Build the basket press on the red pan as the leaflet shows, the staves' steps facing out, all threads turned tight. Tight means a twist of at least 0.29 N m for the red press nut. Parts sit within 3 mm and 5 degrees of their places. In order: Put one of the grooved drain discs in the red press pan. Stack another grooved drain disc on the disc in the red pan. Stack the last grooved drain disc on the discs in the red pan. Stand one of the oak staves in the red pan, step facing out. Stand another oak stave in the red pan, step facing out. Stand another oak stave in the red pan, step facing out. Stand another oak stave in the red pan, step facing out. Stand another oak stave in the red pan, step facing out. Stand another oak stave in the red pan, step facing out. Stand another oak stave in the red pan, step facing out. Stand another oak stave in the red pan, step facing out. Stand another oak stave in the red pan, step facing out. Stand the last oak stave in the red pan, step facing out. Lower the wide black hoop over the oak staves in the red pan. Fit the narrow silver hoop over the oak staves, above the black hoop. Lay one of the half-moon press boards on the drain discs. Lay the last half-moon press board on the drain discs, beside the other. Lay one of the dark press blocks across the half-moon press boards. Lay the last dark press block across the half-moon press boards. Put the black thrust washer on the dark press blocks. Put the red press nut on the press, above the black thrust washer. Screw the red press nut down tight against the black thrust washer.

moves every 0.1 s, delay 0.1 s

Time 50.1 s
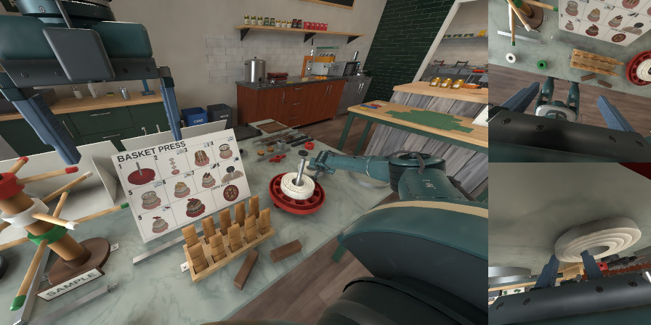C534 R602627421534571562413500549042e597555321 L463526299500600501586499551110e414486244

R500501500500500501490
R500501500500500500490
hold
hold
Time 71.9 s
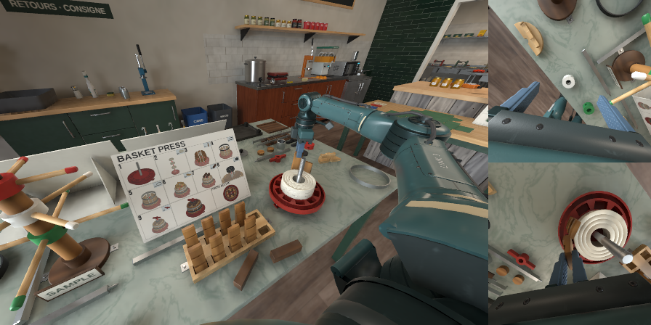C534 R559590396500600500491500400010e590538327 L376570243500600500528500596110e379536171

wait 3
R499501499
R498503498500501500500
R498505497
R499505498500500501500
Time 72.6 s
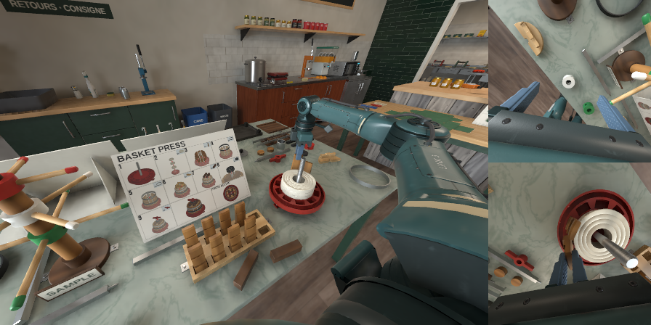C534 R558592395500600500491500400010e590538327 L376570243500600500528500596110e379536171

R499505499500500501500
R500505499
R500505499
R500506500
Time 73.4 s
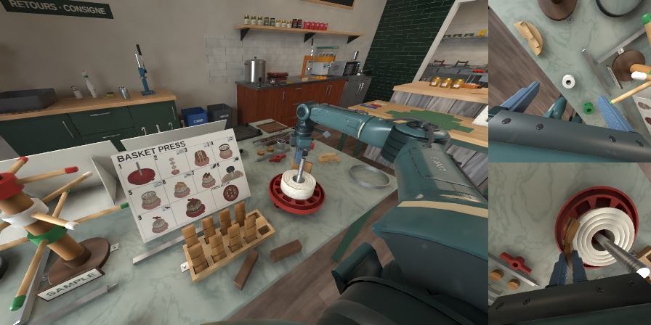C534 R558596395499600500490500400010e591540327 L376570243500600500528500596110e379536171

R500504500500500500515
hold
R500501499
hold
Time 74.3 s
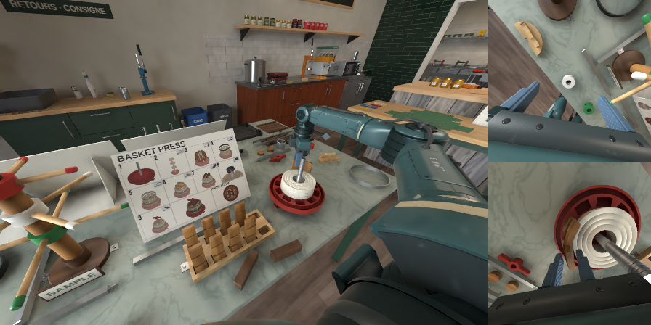C534 R558598395499600500490500400025e591540327 L376570243500600500528500596110e379536171

R498468498500496500500
R495462494500490500500e501487499
R488462485500476500500e504488497
R482467476499462500500e506489495
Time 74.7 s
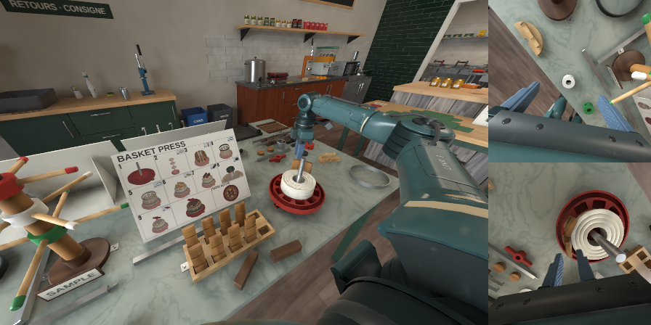C534 R557586394499600500497500400025e591537326 L376570243500600500528500596110e379536171

R478479471499454500500
R476488469500451500504
R476495468500449500500
R476499468499448500500
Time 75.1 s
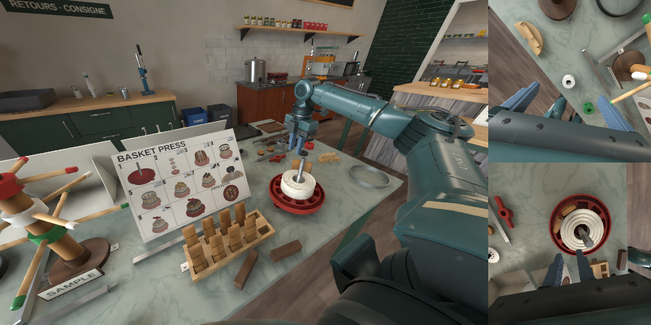C534 R549576382499600500556501417027e595534324 L376570243500600500528500596110e379536171

R476502468499449500500
R476504468499449500500
R476506468499449500500e500500500
R476508468499449500500e498497501
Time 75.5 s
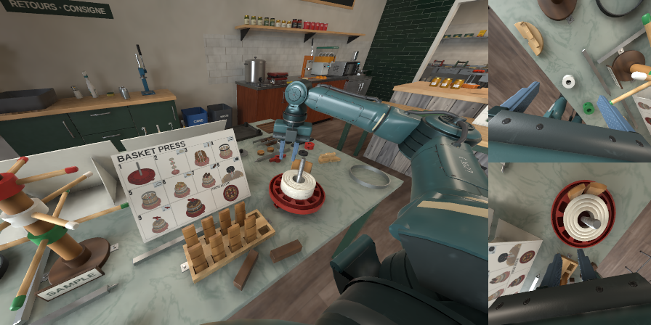C534 R540576370500600500595500470029e596535323 L376570243500600500528500596110e379536171

R475508468499449500500
R475508468500449500500
R476510468500449500500
R477511469499449500500
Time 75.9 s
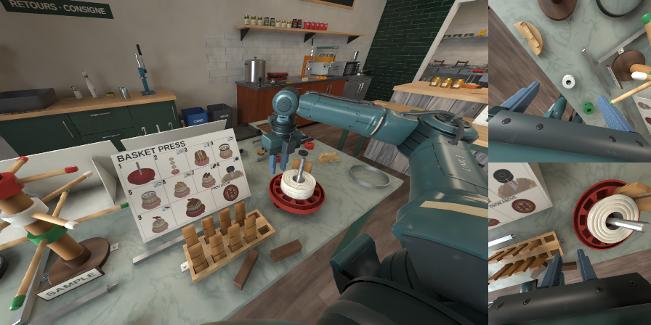C534 R528579355501600500586499552029e595535324 L376570243500600500528500596110e379536171

R476512469499450500500
R476513468499449501500e488501508
R476515468499449501500e486501509
R477518469500450501500e483503510
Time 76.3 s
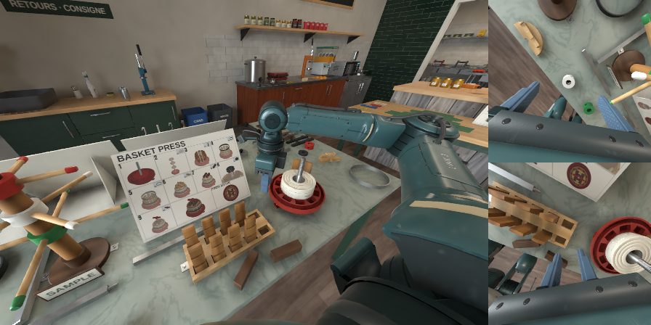C534 R518585342501600500527500596029e591536327 L376570243500600500528500596110e379536171

R478523471500454500500e481505511
R481526475500460500500e482507510
R488529483499473501500e488509506
R494529491499486501500
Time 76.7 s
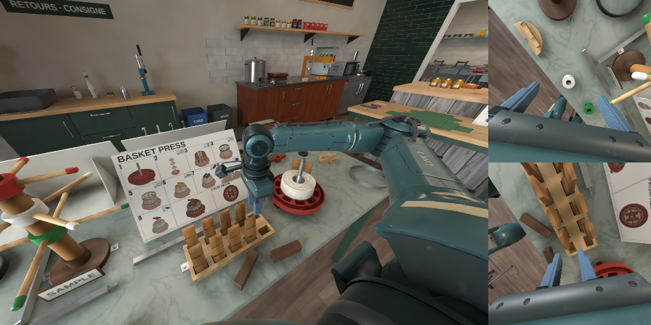C534 R509593331501600501467499594029e583538331 L376570243500600500528500596110e379536171

R498525497
R500519499500499500470
R500511500
R500505500
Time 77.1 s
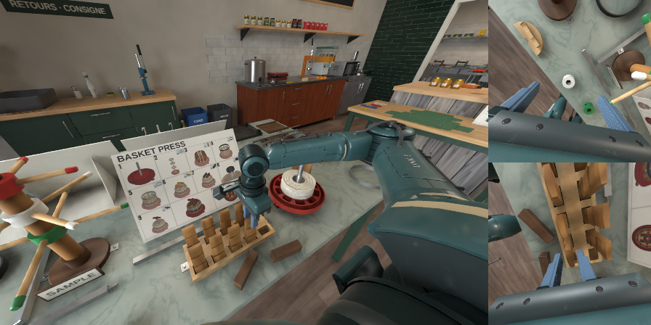C534 R507604327500600500449500586028e581542332 L376570243500600500528500596110e379536171

hold
hold
hold
R500491500
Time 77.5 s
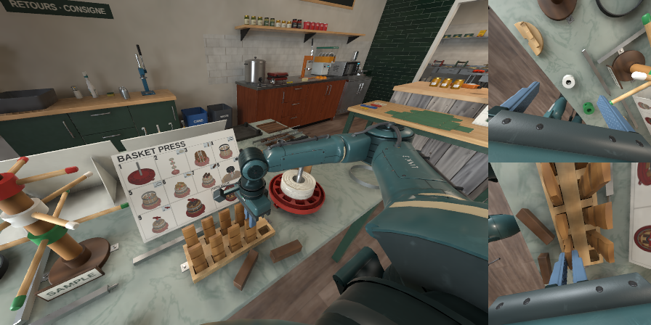C534 R507606327500600500449500586010e581542332 L376570243500600500528500596110e379536171

R501479501500501500500
R502467504500504500500
R504462508500510500500
R511462519500525500500
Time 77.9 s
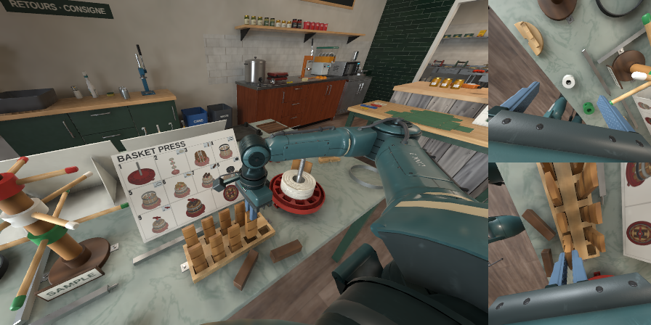C534 R507596328500600500453500588010e582540332 L376570243500600500528500596110e379536171

R518465529500539500500
R521469535500547500500e516488490
R522472537500550499500
R522474537500551499500
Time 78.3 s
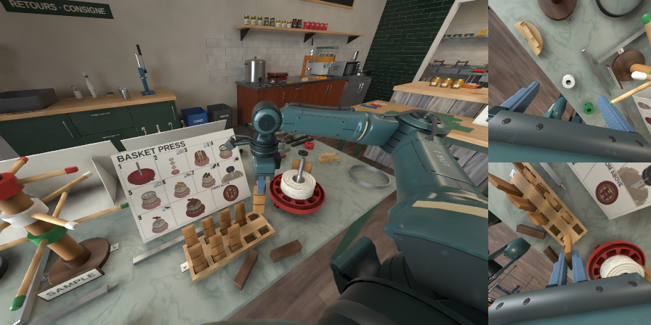C534 R515581340499600500509500600010e588535328 L376570243500600500528500596110e379536171

R523474538500551499500
R523473538501551500500
R523473538501551500500
R523473538501551500500e499489499
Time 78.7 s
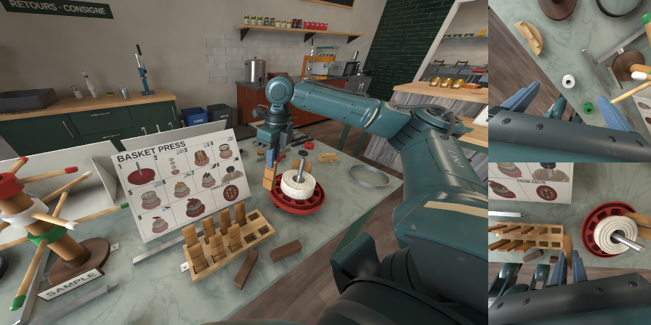C534 R525570356500600500575500566010e591533326 L376570243500600500528500596110e379536171

R522474537500551499500
R522473537501551499500
R522473537501551499500
R523472538501552500500
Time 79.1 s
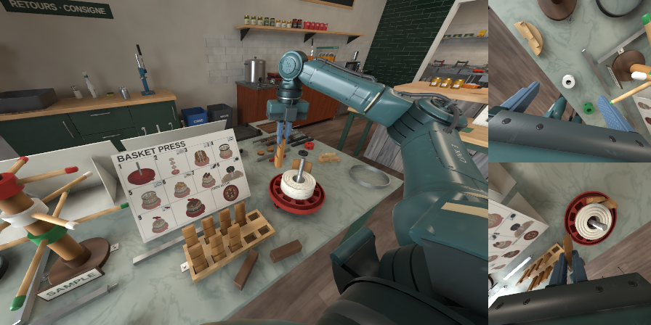C534 R534558372500600500600500496010e589529326 L376570243500600500528500596110e380536171

R522475537501550500500
R520481533501545499500e484487505
R517493528501538499500e487490504
R513519522501529499500
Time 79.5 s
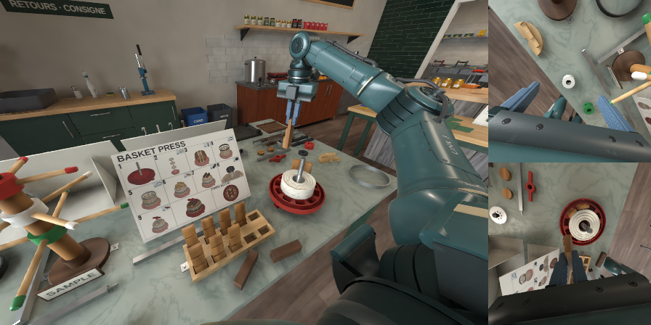C534 R544549386500600499574500433010e583524329 L376570243500600500528500596110e379536171

R509545516501521500500
R506561510500513500500
R504565506500507500500
R502562502500503500500
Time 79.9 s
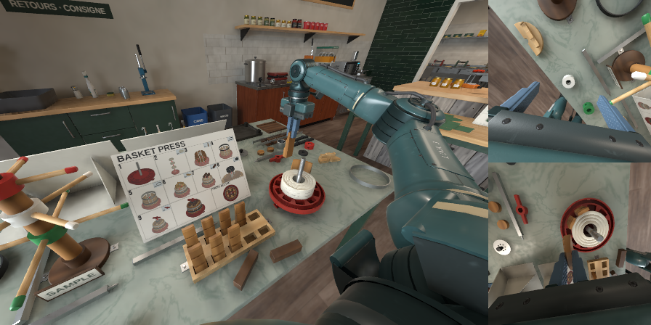C534 R547568393500600499552500415010e583529330 L376570243500600500528500596110e379536171

R500556500e507516498
R500542500501501501500e505511499
R500527500e503507499
R500513499500500500500
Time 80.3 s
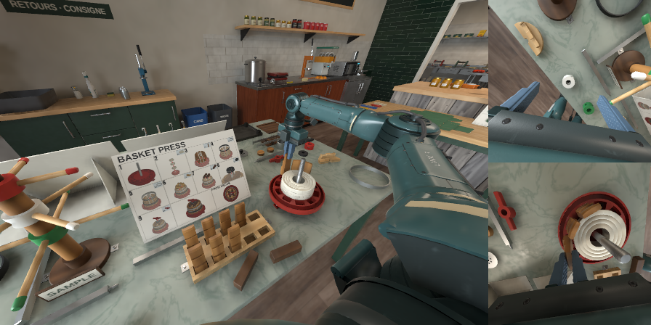C534 R547590393500600500550500414010e586537329 L376571243500600500528500596110e379536171

R500504499
hold
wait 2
R499500500
R499502498500499500500
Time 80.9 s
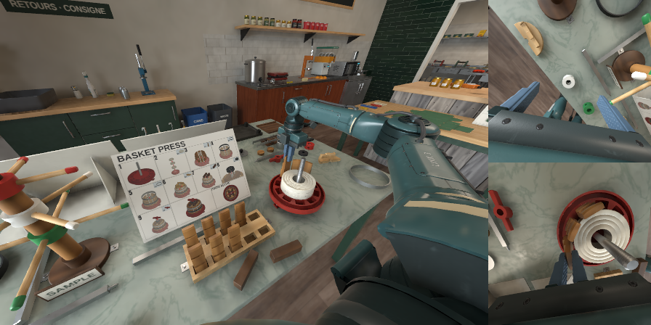C534 R547592393500600500551500414010e587537329 L376570243500600500528500596110e379536171

R499504497
R499505498
R499505499
R499505499
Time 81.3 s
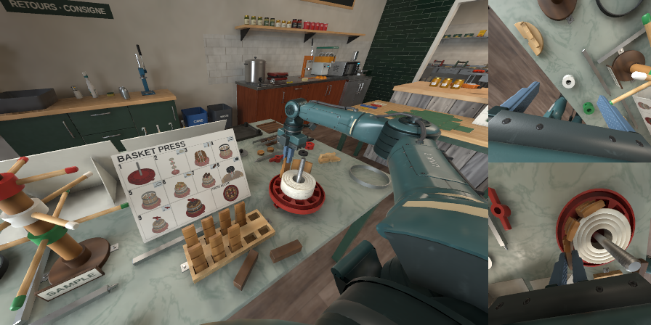C534 R547593392500600500551500414010e587538329 L376570243500600500528500596110e379536171

R500505499
R500505500
R500505500500500501500
R500505500
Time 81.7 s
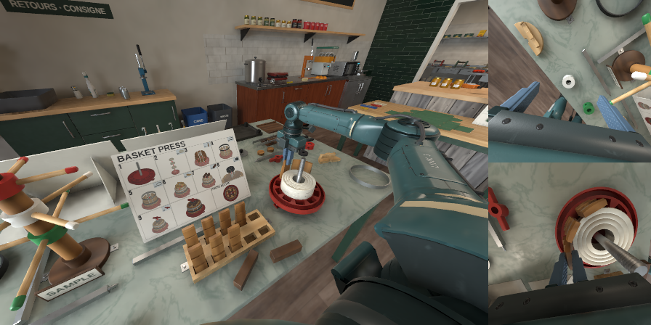C534 R547596392500600500551500414010e587539329 L376570243500600500528500596110e379536171

R500505500
R500505500
R499504500500500500515
hold
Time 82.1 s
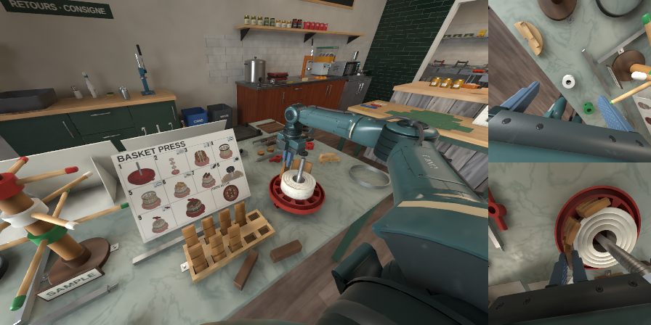C534 R547598392499600500551501414012e588539329 L376570243500600500528500596110e379536171

R500501500
hold
hold
hold
R500490500
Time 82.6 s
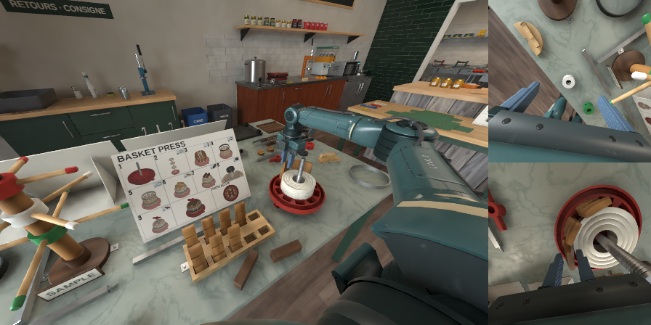C534 R547598392499600500551501414025e587540329 L376570243500600500528500596110e379536171

R499480499500498500500
R495475495500491500500
R490477489500482500500
R483483482500469500500
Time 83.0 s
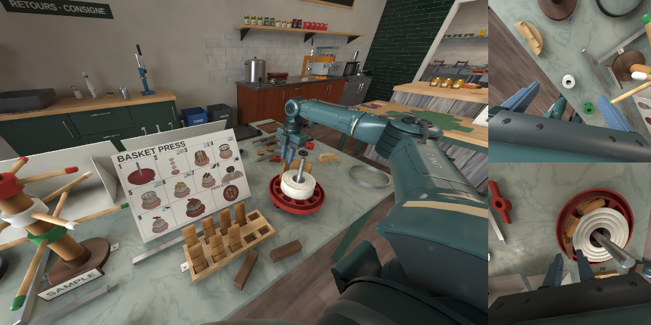C534 R545590391499600500559501419025e588538328 L376570243500600500528500596110e379536171

R477491476500457499504e503496498
R475497473499452499500e502496498
R474499471499450500500e500497500
R473502471499450500500e500501500
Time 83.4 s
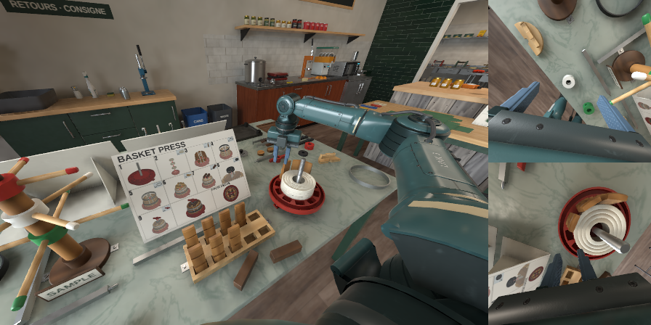C534 R536587380500600500595500469029e589536328 L376570243500600500528500596110e379535171

R473502471499450500500e498500501
R473504471499449500500e495500503
R473504471500450500500e493500504
R473504471500450500500
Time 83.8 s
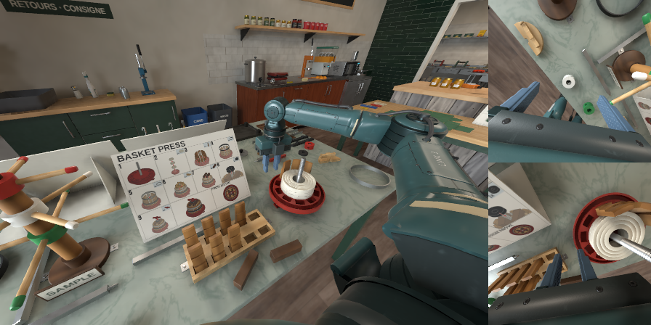C534 R524588368500600500591500541029e588536328 L376570243500600500528500596110e380536171

R473505471499449500500
R473506472499449500500
R473507472499450500500
R474508472500450500500e485498507
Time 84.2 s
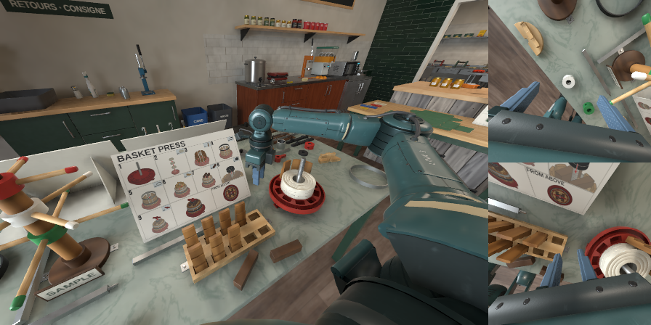C534 R513590356501600500538499592029e584537330 L376570243500600500528500596110e379536171

R474510472500450500500
R475513473500453500500
R478516476499459500500
R485520483499471501500
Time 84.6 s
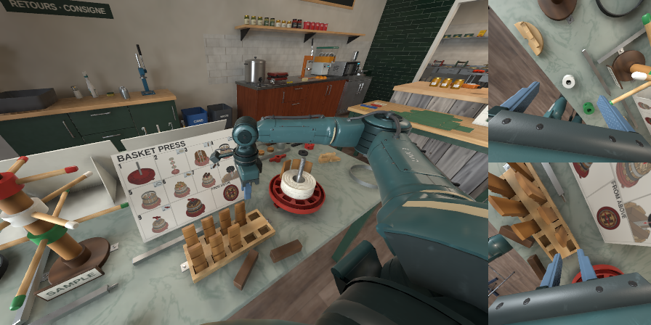C534 R502595344501600501469499595029e577537334 L376570243500600500528500596110e379536171

R492523491500484501500
R497522496500493500500
R499518499500498500470
R500511500
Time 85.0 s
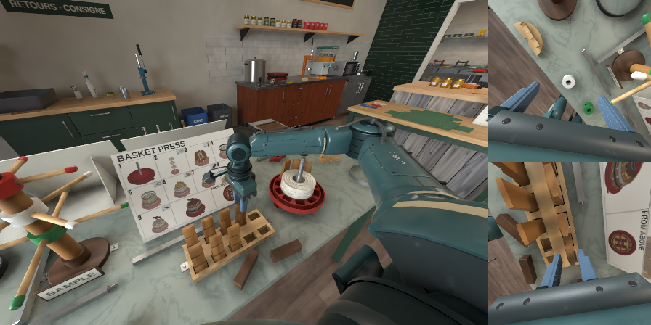C534 R499604341501600501449500586029e573541335 L376570243500600500528500596110e379536171

R501506500
hold
hold
hold
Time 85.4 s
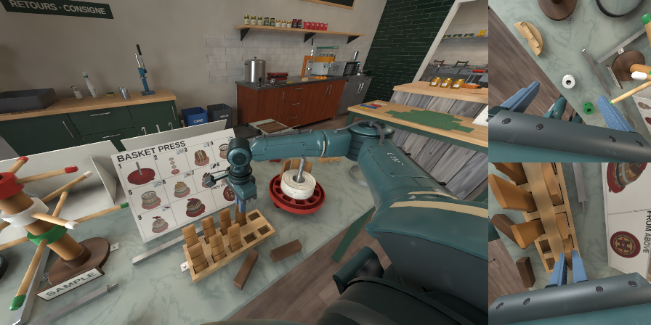C534 R499606341500600501449499586010e573542335 L376570243500600500528500596110e379536171

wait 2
R500491500
R500480501
R501469503500503500500e502485499
R504463505500508500500e504483498
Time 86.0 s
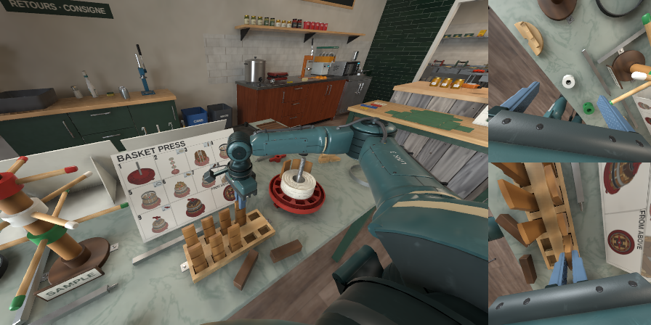C534 R499600341500600501449499586010e573541335 L376570243500600500528500596110e379536171

R511461513500520500500e508484496
R519463521500534499500e513487494
R524466526500543499500e515489493
R526469528500547500500e516490492
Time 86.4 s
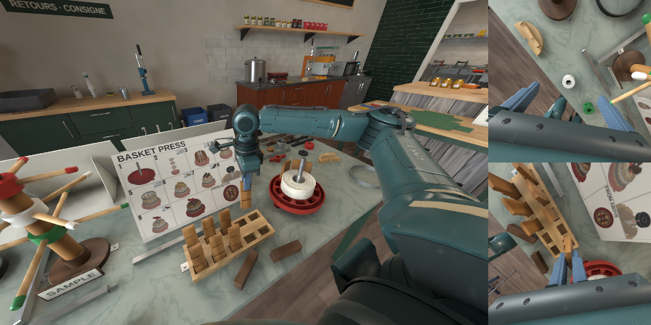C534 R505584347501600501484499599010e577534333 L376570243500600500528500596110e379536171

R527470530500548500500
R527470530500548500500
R527469530500549499500
R527469530500549499500
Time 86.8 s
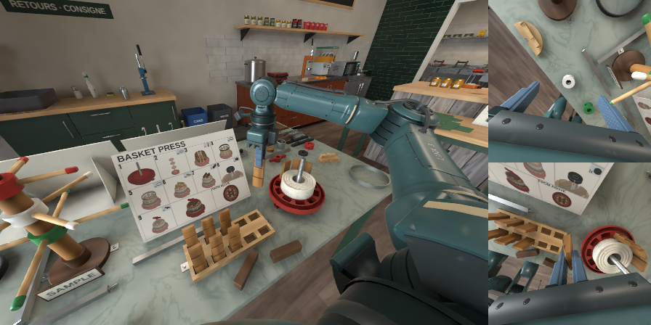C534 R515573358500600500544500590010e583531330 L376570243500600500528500596110e379536171

R526469530501549500500e504490496
R526470529501549500500e501488497
R526470529501548499500e498488498
R525471528501546499500e495489500
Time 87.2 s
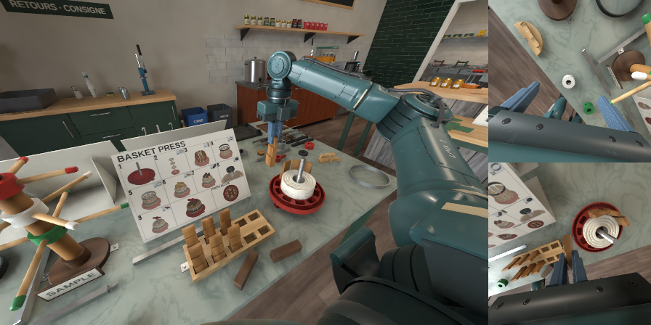C534 R528558372500600499596500529010e584527329 L376570243500600500528500596110e379536171

R522480525501540500500e495492501
R519493520501533500500e498495500
R514519515500524500500
R509542510500517500500
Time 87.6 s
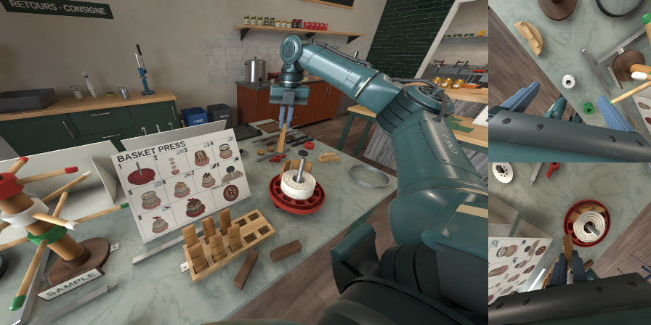C534 R536552382500600500597500475010e583523329 L376570243500600500528500596110e379536171

R506559506500511500500
R504561503501506500500
R502559500
R501552500
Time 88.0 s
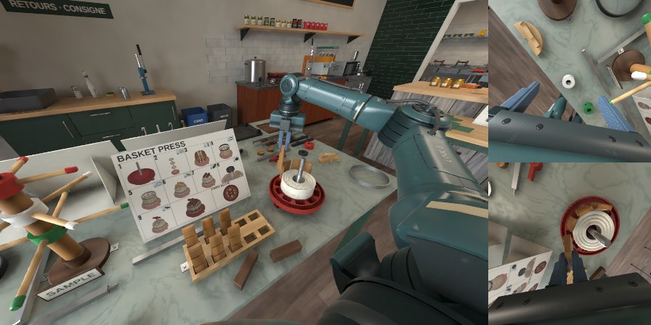C534 R539576384500600500592500461010e587531328 L376570243500600500528500596110e379536171

R500538500
R500524499500500500500e501505500
R500512499
R500504500
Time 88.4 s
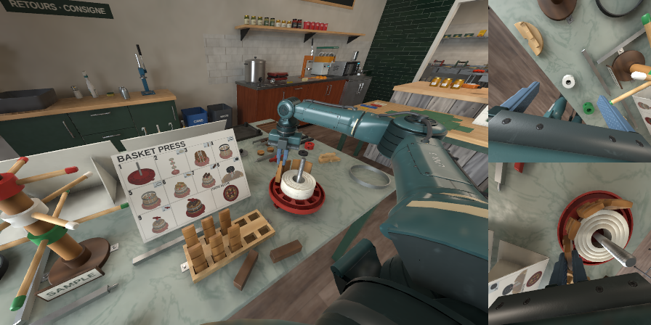C534 R539591384500600500592500461010e588537328 L376570243500600500528500596110e379536171

hold
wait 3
R500500500
R500502499500500501500
R501503497
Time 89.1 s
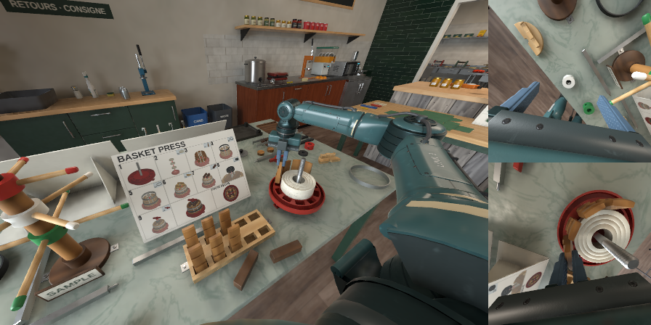C534 R539592384500600500592500461010e589537328 L376570243500600500528500596110e379536171

R502504497499500501500
R501505498
R500505499
R500505499
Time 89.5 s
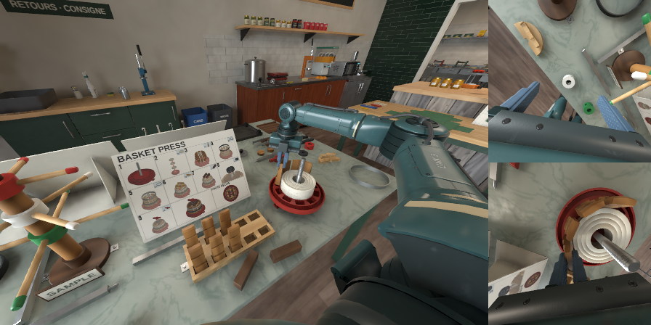C534 R539594383499600499592501461010e590538327 L376570243500600500528500596110e379536171

R500506500
R500506500
R500505500
R500505500
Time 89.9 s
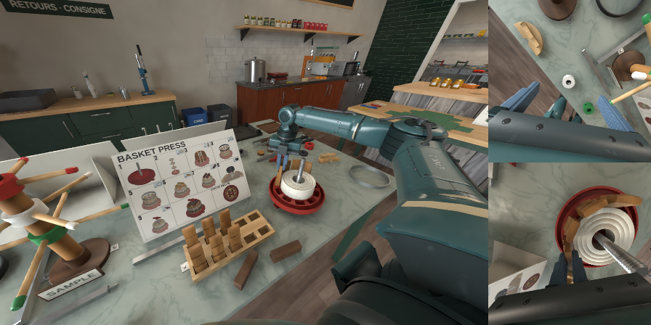C534 R539596383499600499592501461010e590539327 L376570243500600500528500596110e379536171

R500505500
R500505500500501500515
hold
R500501500500500500500
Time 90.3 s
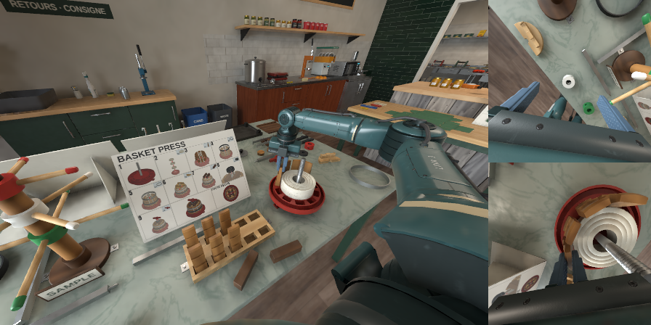C534 R539598383499600499592501460014e590539327 L376570243500600500528500596110e379536171

hold
hold
hold
R500491500
